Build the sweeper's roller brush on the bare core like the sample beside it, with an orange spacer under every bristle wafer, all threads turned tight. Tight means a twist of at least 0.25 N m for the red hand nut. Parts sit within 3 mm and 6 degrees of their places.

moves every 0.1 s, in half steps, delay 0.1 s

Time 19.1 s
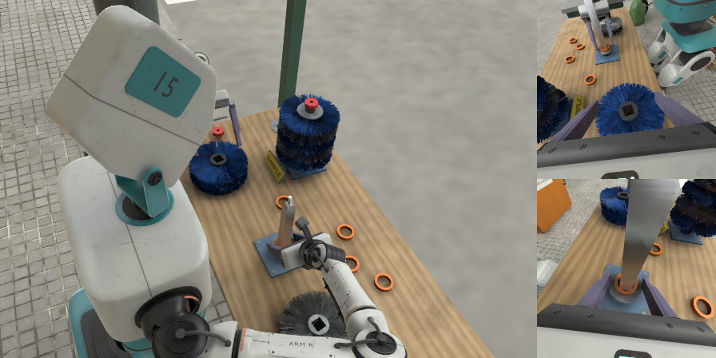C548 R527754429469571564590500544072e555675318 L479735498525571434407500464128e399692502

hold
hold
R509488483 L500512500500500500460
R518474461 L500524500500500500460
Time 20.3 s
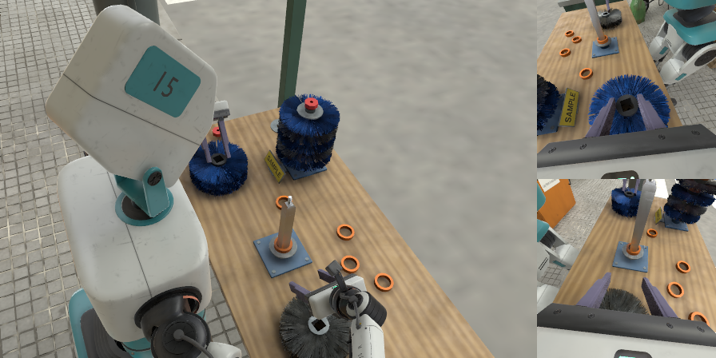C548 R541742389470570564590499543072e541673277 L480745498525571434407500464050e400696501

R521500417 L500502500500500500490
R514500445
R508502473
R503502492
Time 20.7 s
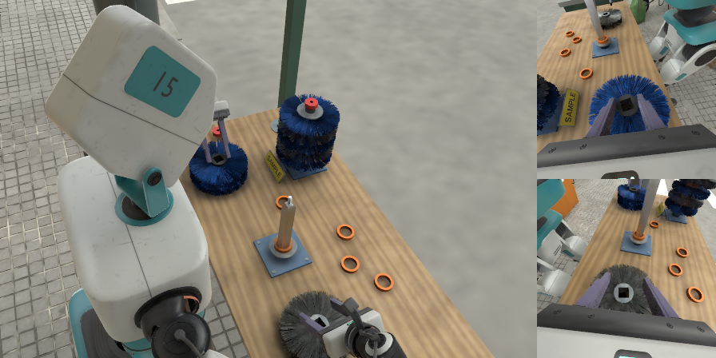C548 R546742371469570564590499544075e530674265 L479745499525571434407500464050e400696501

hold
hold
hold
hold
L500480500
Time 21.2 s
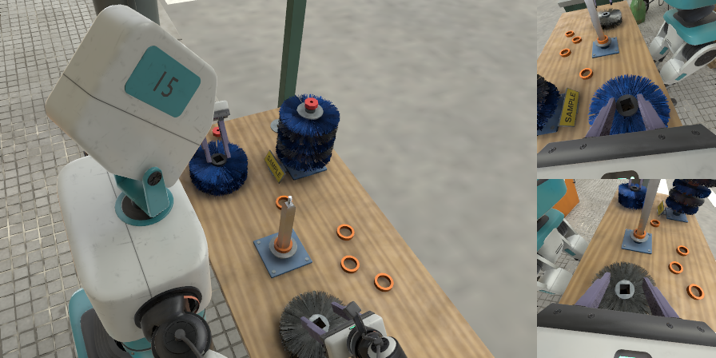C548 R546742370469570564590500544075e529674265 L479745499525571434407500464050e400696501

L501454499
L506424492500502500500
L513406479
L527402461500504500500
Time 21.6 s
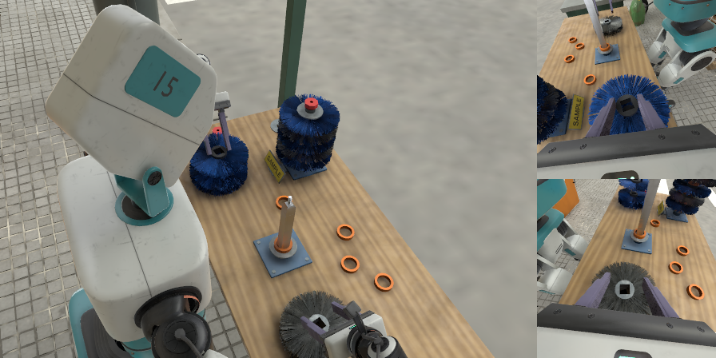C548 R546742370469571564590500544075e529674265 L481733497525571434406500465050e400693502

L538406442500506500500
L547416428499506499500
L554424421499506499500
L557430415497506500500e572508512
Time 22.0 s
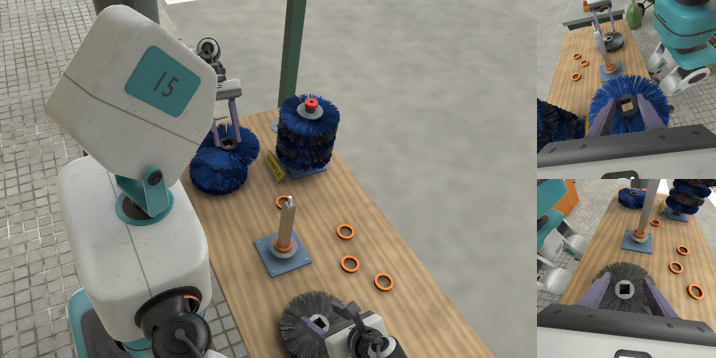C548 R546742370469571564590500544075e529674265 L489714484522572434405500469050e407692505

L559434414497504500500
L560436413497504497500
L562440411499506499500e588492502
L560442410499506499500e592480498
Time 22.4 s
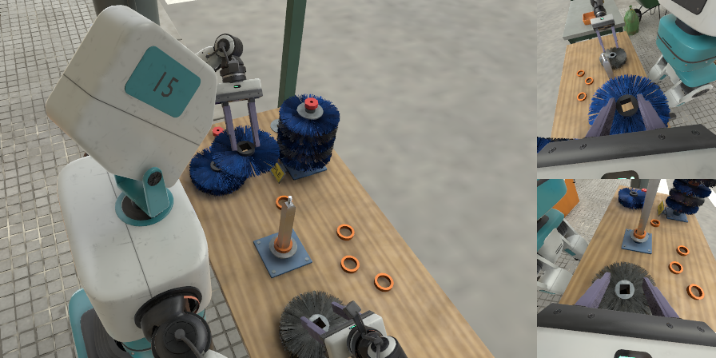C548 R546742370469571564590500544075e529674265 L502700464519571432404500473050e425694506

L560444410499506499500e595484490
L563452407499504499500e604488479
L565464406499504499500e600488472
L562482408499506499500
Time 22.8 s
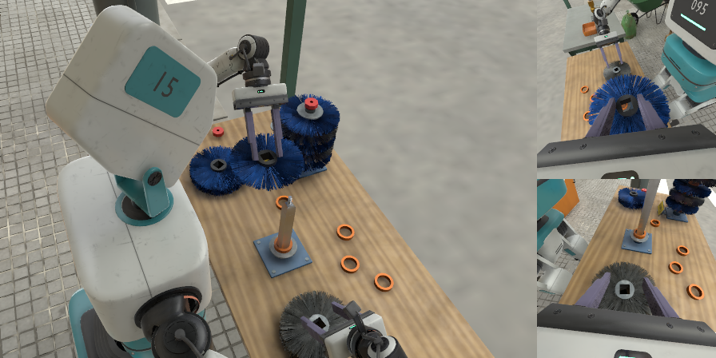C548 R546742370469571564590500544075e529674265 L516689444515571432403500478050e447690504

L557500418499504499500
L547518433499502499500
L534530451499502499500
L518540475
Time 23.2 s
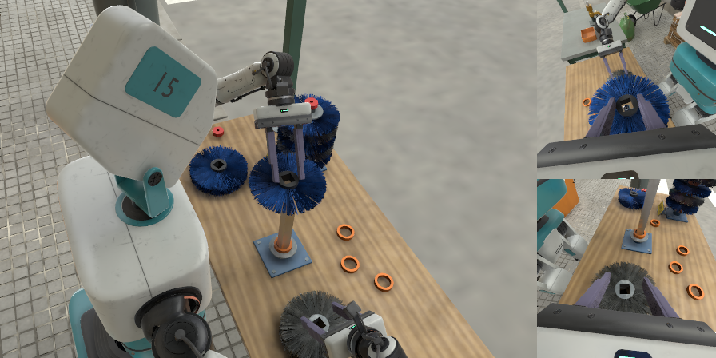C548 R546742370469571564590500544075e529674265 L527690427513571431402500481050e464689497

L506546492
L501544501
L500538503
L500524500
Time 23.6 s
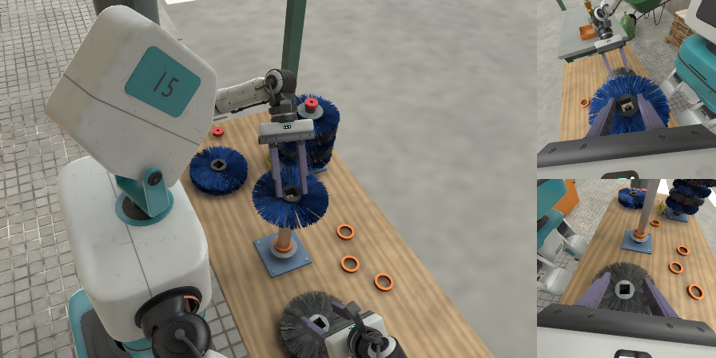C548 R546742370469571564590500544075e529674265 L529699425513571431402500481050e464694495

hold
hold
hold
L499508501
L499518501
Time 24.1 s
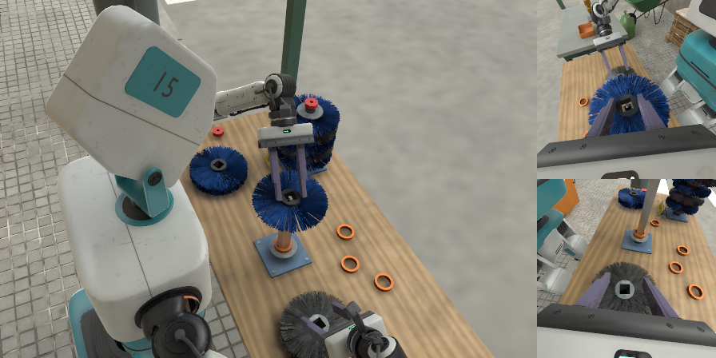C548 R546742370469571564590500544075e529674265 L529701425513571431402500481050e463696495

L500524500
L500530500
L500548500
L500566500
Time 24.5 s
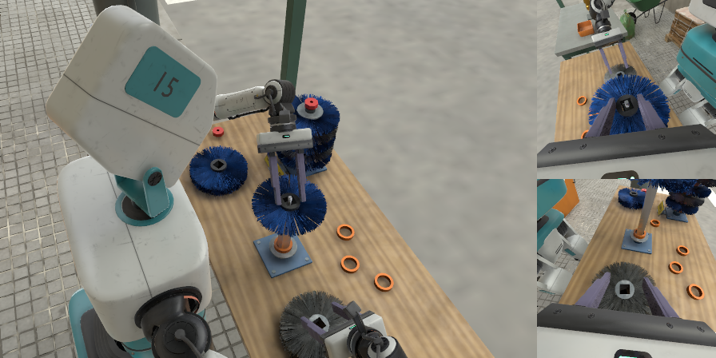C548 R546742370469571564590500544075e529674265 L529707425513571431402500481050e461698496

L501578501
L499584501
L500588500500500500500
L500588500
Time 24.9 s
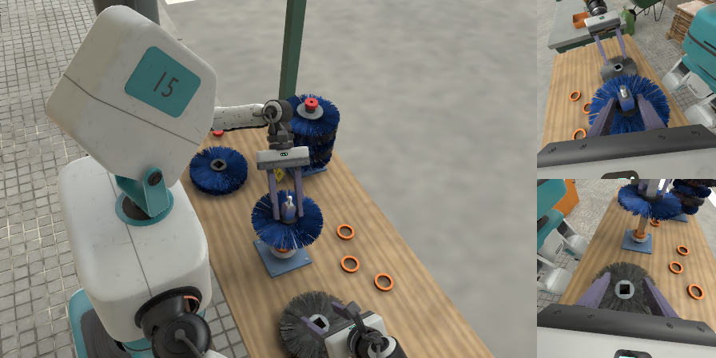C548 R546742370469571564590500544075e529674265 L529723425513571431402500481050e455706495

L501582501
L499576501500500500500
L500556500
L500534500500500500522
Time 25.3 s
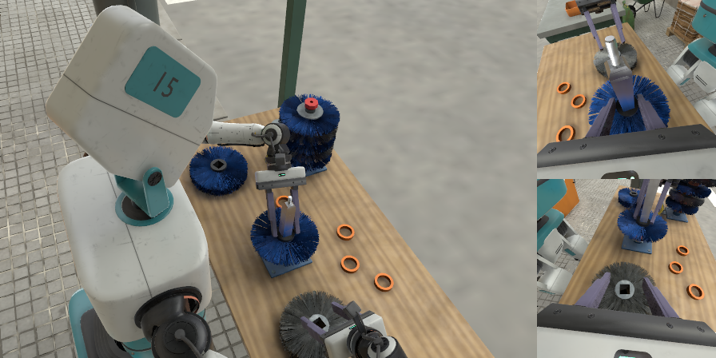C548 R546742370469571564590500544075e529674265 L529742425513571430402500482050e451713493

L500516500
hold
hold
hold
hold
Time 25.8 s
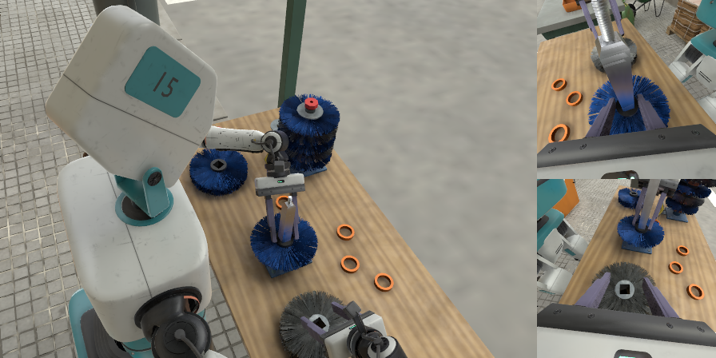C548 R546742370469571564590500544075e529674265 L529746425513570430402500482050e450715492

hold
hold
hold
hold
L497488517
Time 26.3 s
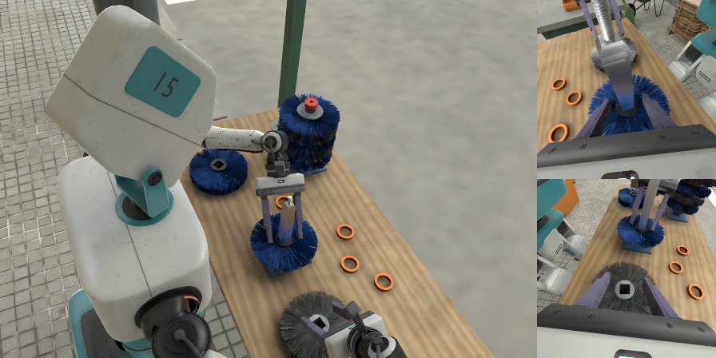C548 R546742370469571564590500544075e529674265 L529747425513571430402500482072e450715492

L493476537
L488468561500496500500
L484468582500490500500
L479482591501482501500
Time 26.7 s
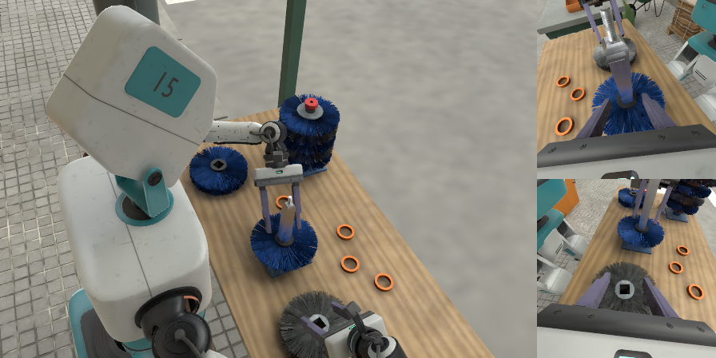C548 R546742370469570564590500544075e529674265 L527742433514571431402500480072e447712495

L478500593503472500500
L479518586503464500500
L485532575503458503500
L500536564503450503500
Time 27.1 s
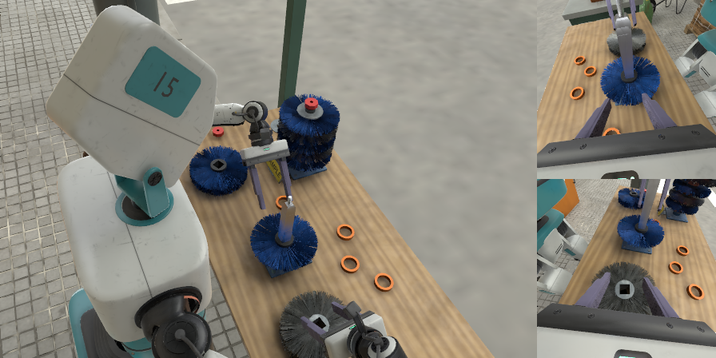C548 R546742370469570564590500544075e529674265 L523741453527572436408500461072e431707501

L511534555504442502500
L524530546504436504500
L533526538504434504500
L536522529503438503500
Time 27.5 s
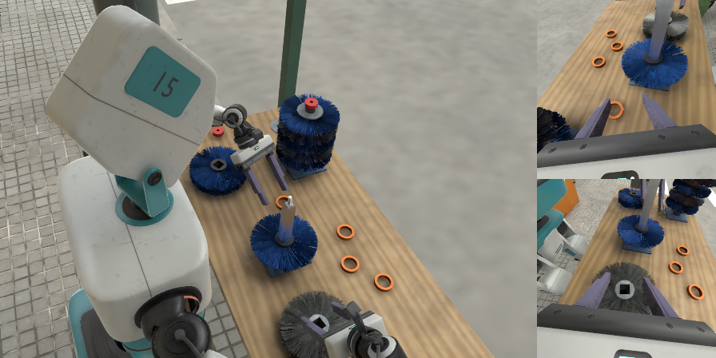C548 R546742370469570564590500544075e529674265 L525749465549574455433500426072e417703503

L535516522503442503500
L529510514500454503500
L522504509500470503500
L511504506501484501500
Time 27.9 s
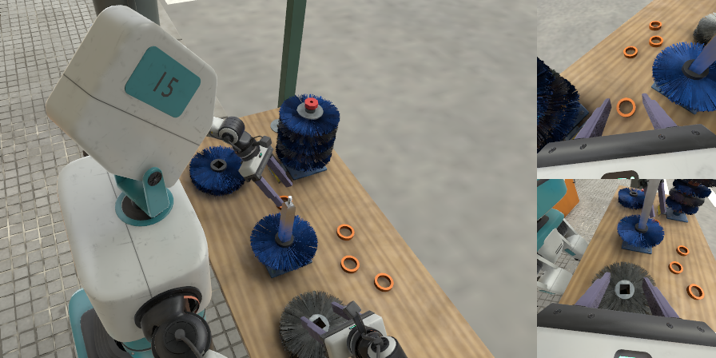C548 R546742370469571564590500544075e529674265 L532752470562576480469500405072e418706502

hold
hold
hold
L500520500
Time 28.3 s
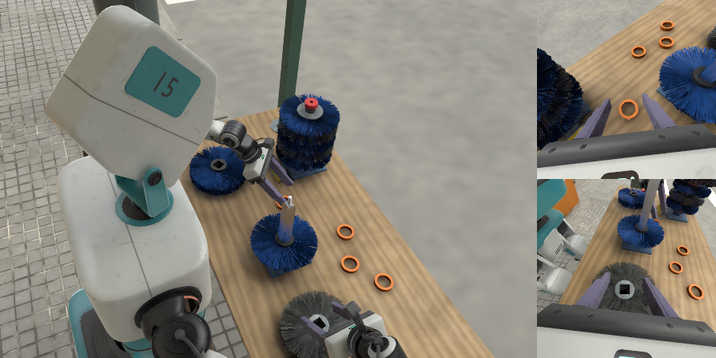C548 R546742370469571564590500544075e529674265 L534753471562577485476500403072e419707501

L500540500
L499546499
L500540500
L500524500
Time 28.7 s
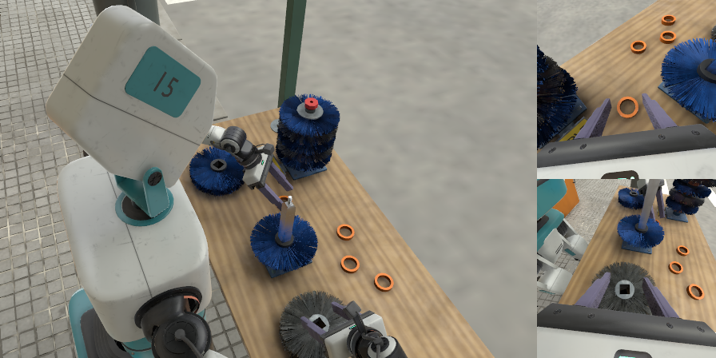C548 R546742370469571564590500544075e529674265 L534760471562577485476500403072e419710500

L499508501
hold
L500500500500500500460
L500500500500500500460
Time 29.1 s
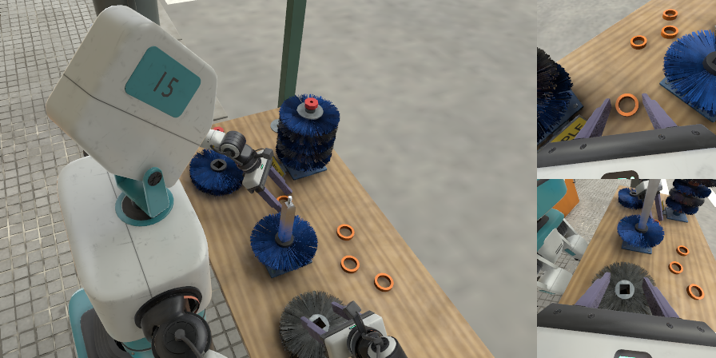C548 R546742370469571564590500544075e529674265 L533763471562577485476500403072e418711499

L500500500500500500460
L500500500500500500460
L500500500500500500490
L500500500500500500490
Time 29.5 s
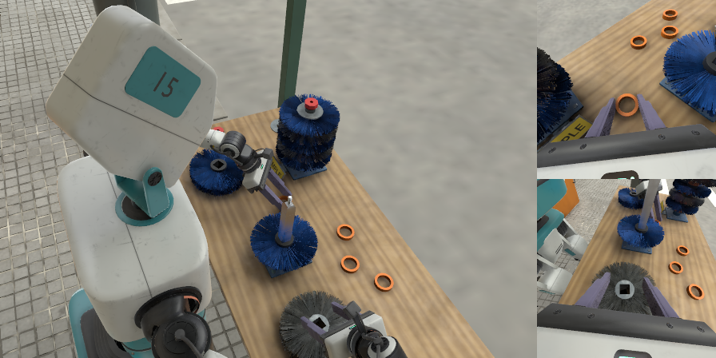C548 R546742370469571564590500544075e529674265 L534763471562577485476500403050e418711499

L500500500500500500490
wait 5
L500476500500502500500
L500448497500504500500
L500418492499506501500
L499394482499510501500
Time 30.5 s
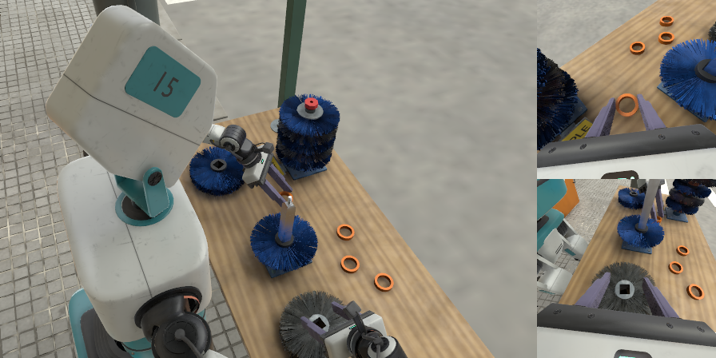C548 R546742370469571564590500544075e529674265 L533755470562577483474500403050e419709500

L498384466500514500500
L497384453500516500500
L495388442500518500500
L496390435500520500500
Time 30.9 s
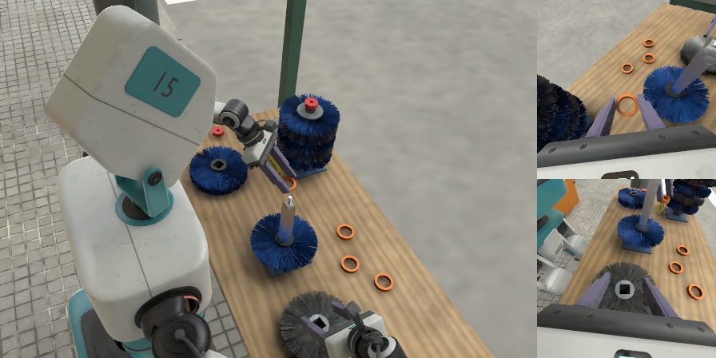C548 R546742370469571564590500544075e529674265 L533730462560577477464500407050e425703503

L496394429499520501500
L495398425499520501500
L494402421499522499500
L494408421499522499500
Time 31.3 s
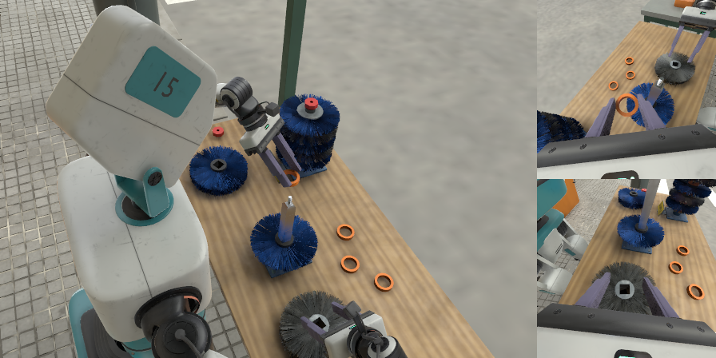C548 R546742370469571564590500544075e529674265 L532706446556577468450500413050e441697504

L495430428500518500500
L496458435500514500500
L496488443497512500500
L497512453499508499500
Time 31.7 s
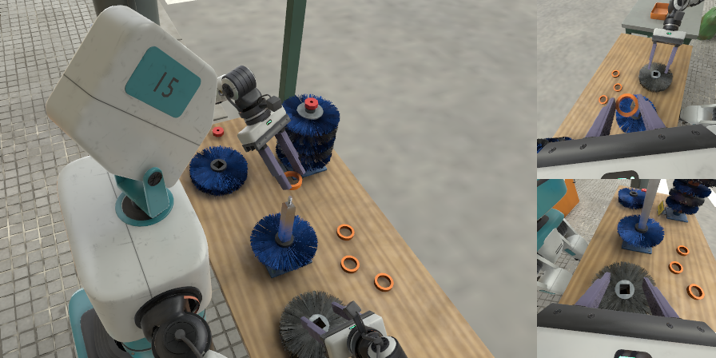C548 R546742370469571564590500544075e529674265 L530693431551577461439500421050e457690500

L498534472500504500500
L500546489500502500500
L500548500
L499542501
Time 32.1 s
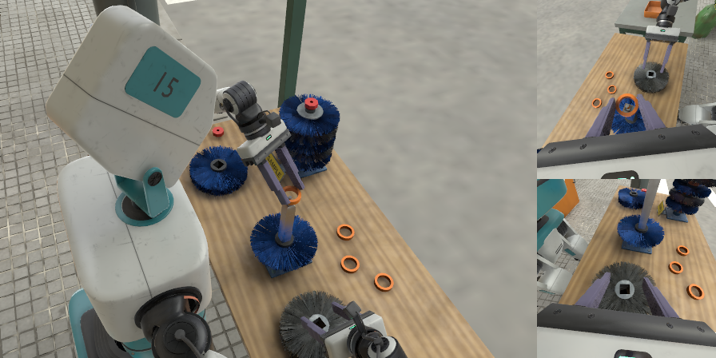C548 R546742370469571564590500544075e529674265 L530701425550577459437500423050e458694499

L500526500
hold
hold
hold
L500508500
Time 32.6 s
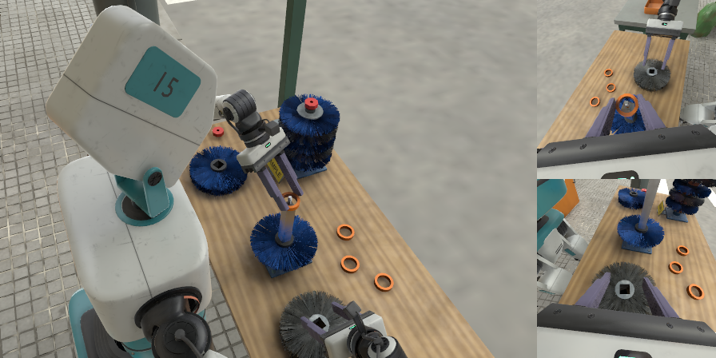C548 R546742370469571564590500544075e529674265 L530706425550577460437500422050e455697499

L500520500
L500528500
L500534500
L500554500
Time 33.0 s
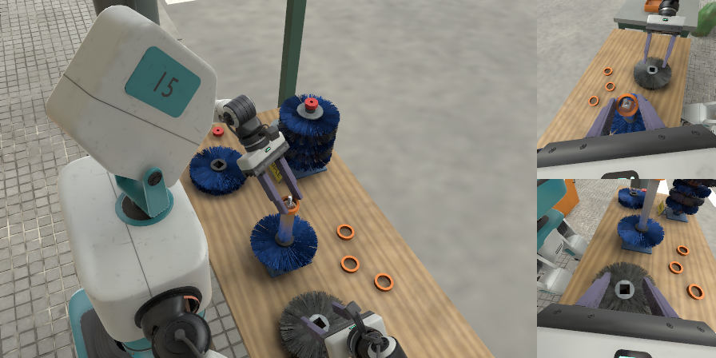C548 R546742370469571564590500544075e529674265 L530710425550577460437500422050e454699499

L500572500
L500586500
L500592500
L500590500
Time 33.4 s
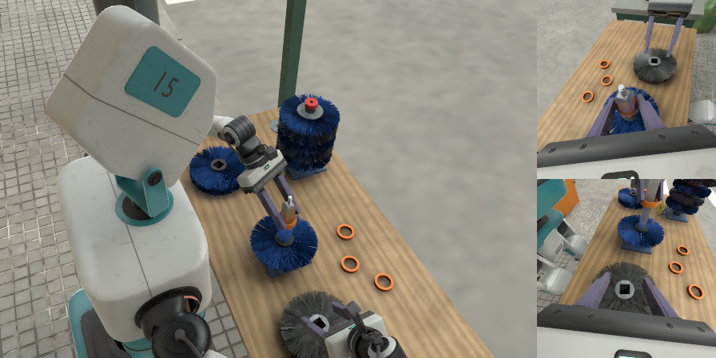C548 R546742370469571564590500544075e529674265 L530727425550577459437500423050e447706498

L499582501
L499562501
L500540500500500500522
L500518500
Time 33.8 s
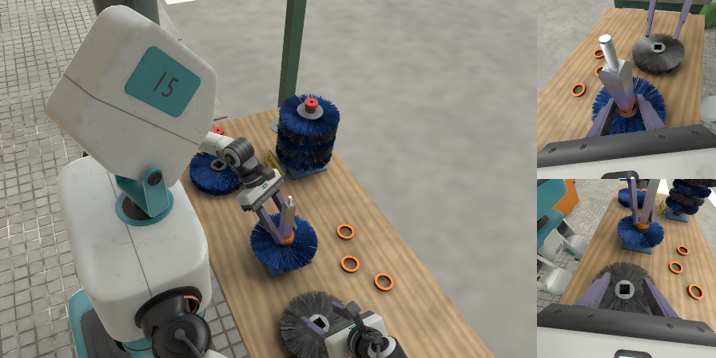C548 R546742370469571564590500544075e529674265 L530743425550576459437500423050e439713496

hold
L500500500
hold
hold
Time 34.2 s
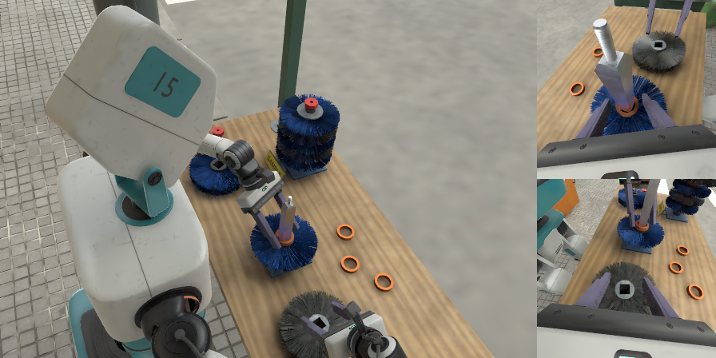C548 R546742370469571564590500544075e529674265 L530744425550576459437500423072e439714496

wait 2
R500520500 L486488511
R500540500 L468474527
R500546500 L449466551
R500540500499500501460 L434464570499500499500
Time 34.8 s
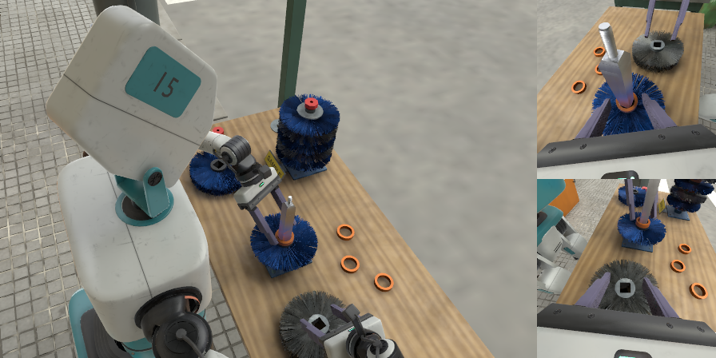C548 R546747370469570564590500544075e530675266 L527742428550576460437500422072e435711498

R500524500500502500460 L427474586
R500508500499500499460 L427488597496502498500
R500500500499500499460 L431498601
R501500501500500500490 L434506604497500497503
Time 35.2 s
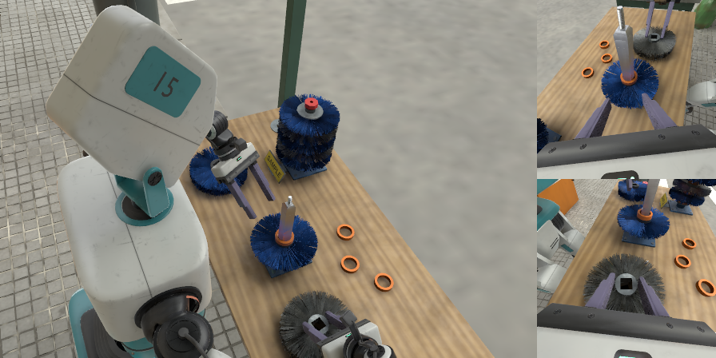C548 R546752370469571563590500544051e531677267 L511736446551575458437500423072e408693505

R501500501500500500490 L436510604497500497500
R500500500500500500490 L440512609
L440514612499500496500e467432474
L439514607
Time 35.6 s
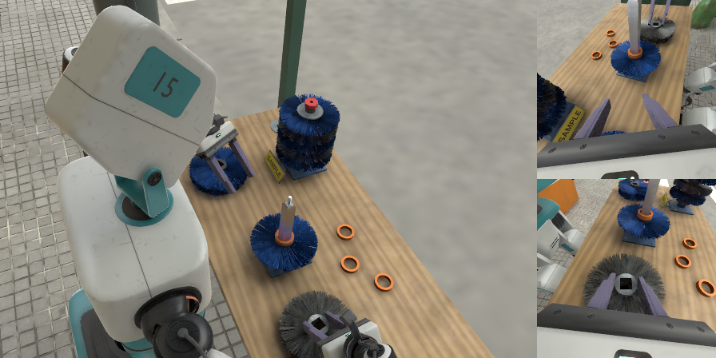C548 R546752370469571563590500544051e532677267 L497738470552574457437499422075e391663501

L441514600497500497500
L445514590497502497500
L457510571
L470508547
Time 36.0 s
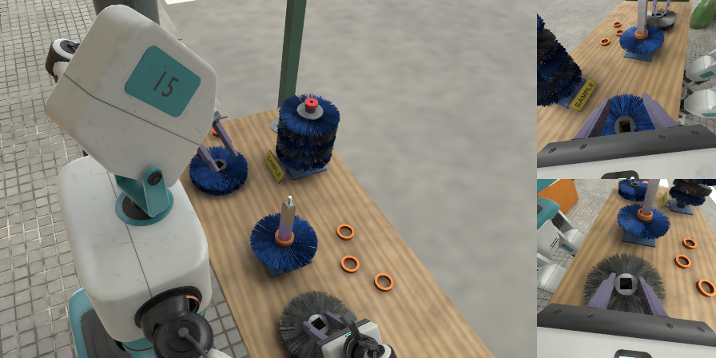C548 R546752370469571563590500544051e532676267 L484741493555571455437500422075e386658497

L485504522500500500500
hold
hold
hold
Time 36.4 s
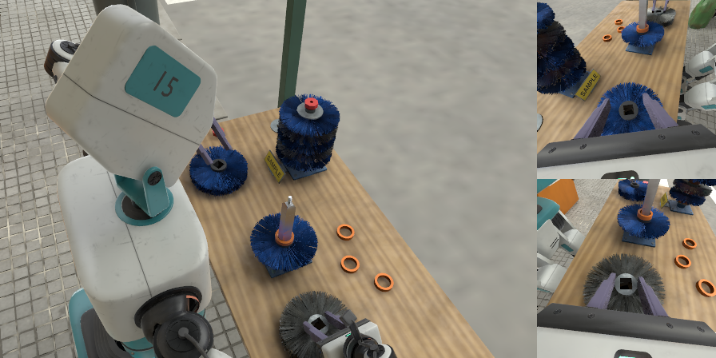C548 R546752370469571563590500544051e532676267 L480742499555570455437500423075e386658497

R500478500
R500450500500502500500
R501418501 L500500500
R500394503500504500500
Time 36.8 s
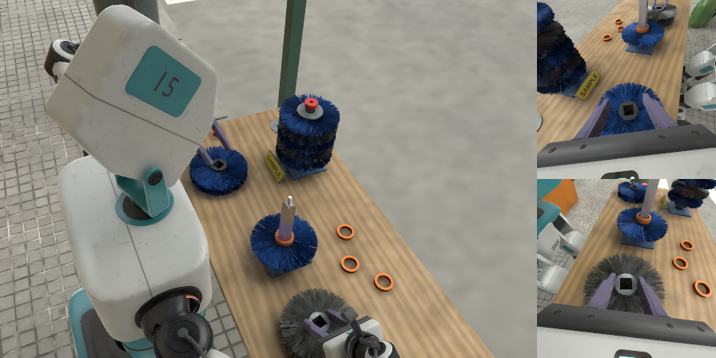C548 R546747370469571563590500543051e530675266 L480742499555571455437500423075e386658497

R498382510500504500500
R495380518501504501500e494476497
R489384532501504501500e508472509
R485388548501504501500e519468518
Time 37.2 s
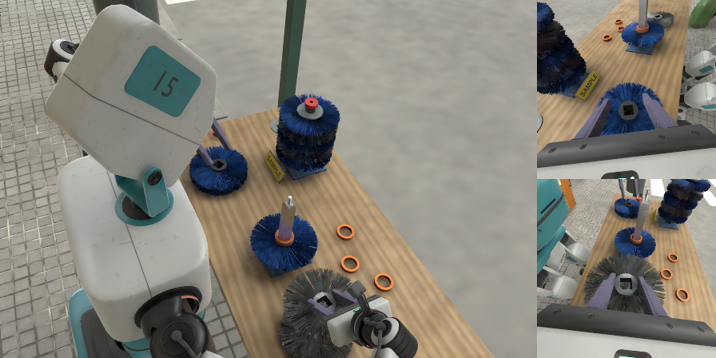C548 R546723372472571564592500540051e528671263 L480742499555571455437500423075e386658497

R480400563501506501500
R475410579500506500500
R472424593501506499500
R469436601503506500500e543448569
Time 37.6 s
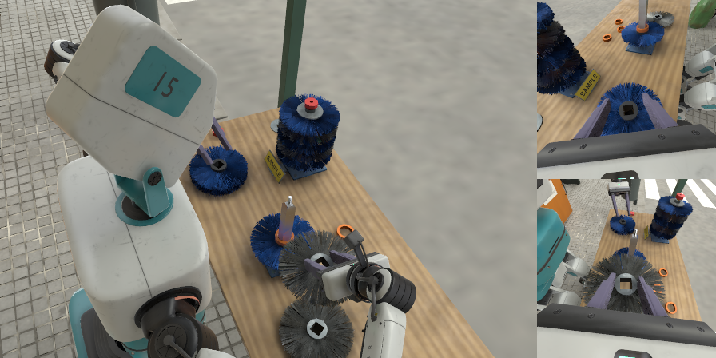C548 R542700385474571565593501536051e535663271 L480742499555571455437500423075e386658497

R466452607503508500500e540446580
R466468609503508500500e536448587
R466484612503506500500e531452597
R467500608501506501500e526460600
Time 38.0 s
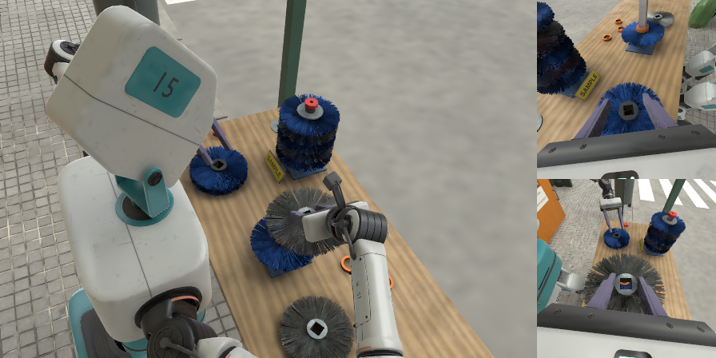C548 R534690408478571566595500532051e544651289 L480742499555571455437500423075e386658497

R475514587501506501500e516472581
R483522560503504500500
R494532531
R500540508
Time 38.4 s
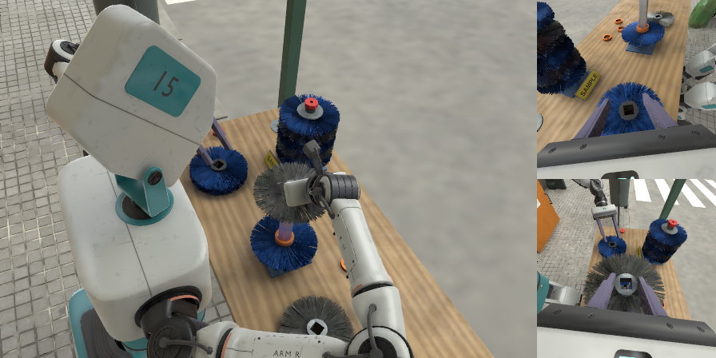C548 R528692428480571567596500528051e548644307 L480742499555571455437500423075e386658497

R501544499
R501538499
R501522499
hold
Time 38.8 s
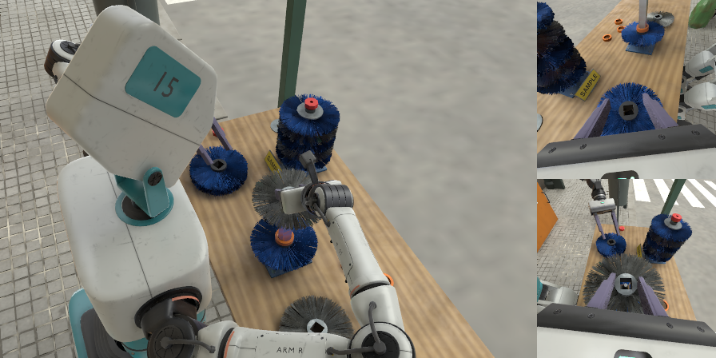C548 R528701429480571568596500528051e549647309 L480742499555571455437500423075e386658497

R500500500
hold
R500500500
R500508500
R500516500
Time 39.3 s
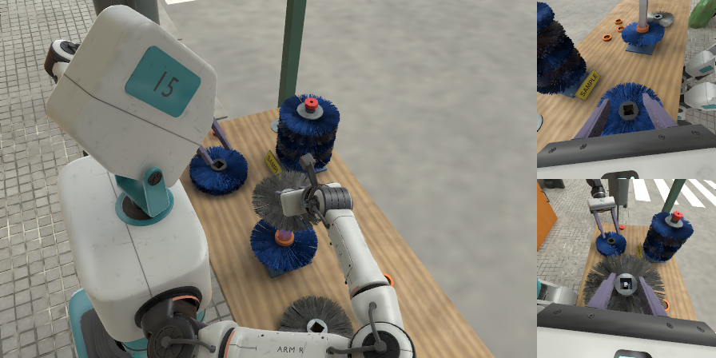C548 R528702429480571568596500528051e550647309 L480742499555571455437500423075e386658497

R500524500
R500530500
R501548499
R500564500
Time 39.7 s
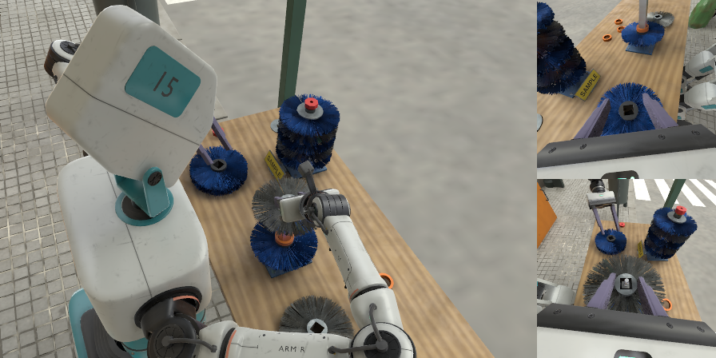C548 R528708429480571568596500528051e550649309 L480742499555571455437500423075e386658497

R500580500e508520514
R500586500
R500584500
R501576499
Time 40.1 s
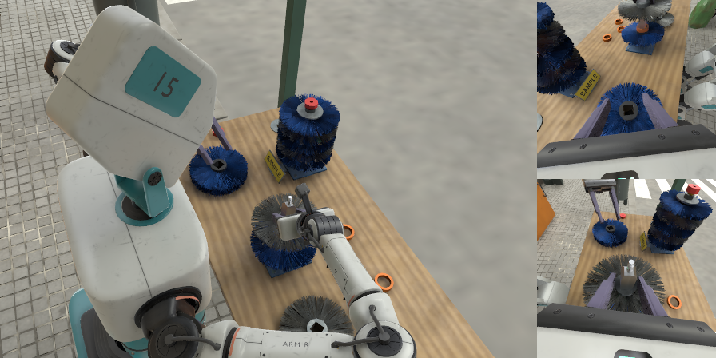C548 R528726429480571568596500528051e552655312 L480742499555571455437500423075e386658497

R501556499
R500536500499500499521
R500516500
hold
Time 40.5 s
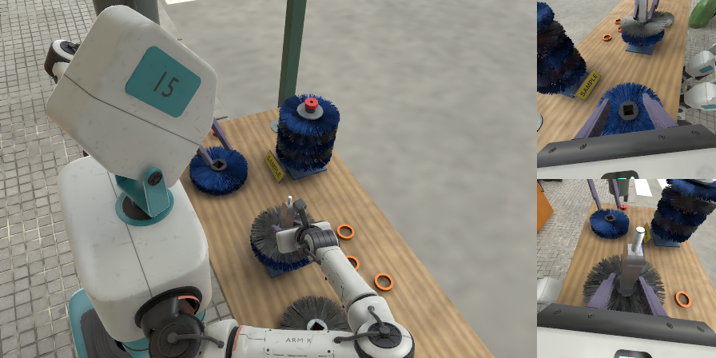C548 R528737429480571568596500528051e554660315 L480742499555571455437500423075e386658497

hold
hold
hold
hold
R505490482
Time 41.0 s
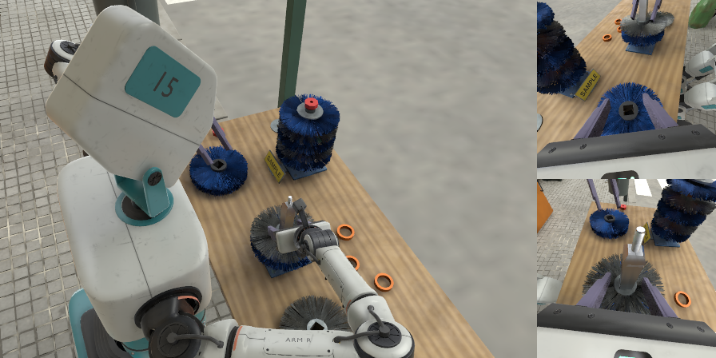C548 R528737429480571568596500528072e554660316 L480742499555571455437500423075e386658497

R512476461500500500503
R528464443
R543464432500496500500
R563474435500494500500
